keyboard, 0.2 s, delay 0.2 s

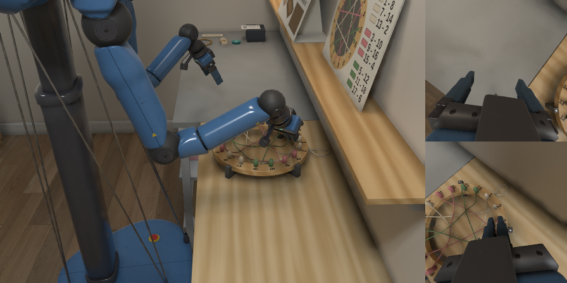R 239 683 1113, 40 78 49, 80 -3 -60, 9. L -14 675 1588, 40 89 24, 47 3 -88, 94. Base. Camera 1578, -1 53 85, 100 2 0

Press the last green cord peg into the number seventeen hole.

R> a24 r20 s1 q1 j1 z31
